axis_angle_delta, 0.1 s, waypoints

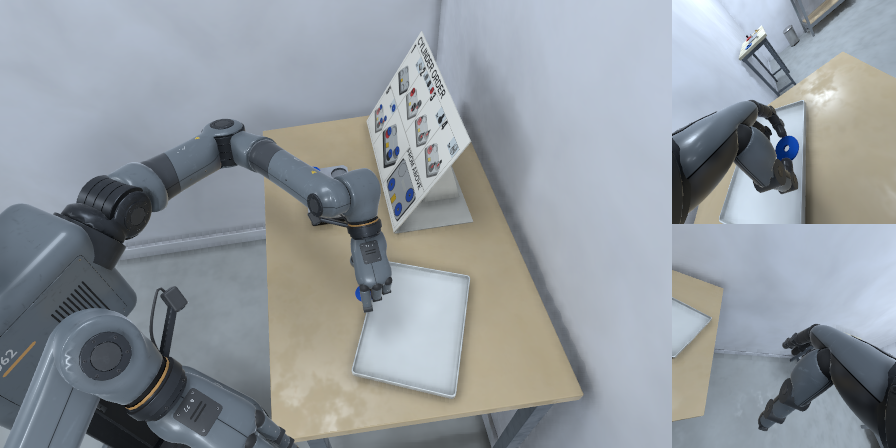R 505 -3 309, 0 0 -100, 100 0 0, 96, tips 17 -13 122, 29 106 123, 6 107 125, -18 107 121. L 497 360 74, 1 0 -100, -64 77 -1, 19, tips 17 -21 108, 26 -70 109, 6 -44 68, -13 -41 61. Base. Camera 725 -72 915, -34 53 -78, 89 45 -9

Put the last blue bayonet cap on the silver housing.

right position: 0.0 0.0 0.0; rotation: -0.59 -0.75 -0.31 0.1
left position: -8.3 12.4 -0.1; rotation: 0.20 0.97 -0.14 0.5; gripper: 0.4; thumb: 0.0 -0.3 -0.1; index: 0.0 0.5 -0.2; middle: 0.0 -0.1 -0.3; ring: 0.0 -0.1 -0.3
base: 0.0 0.0 0.0
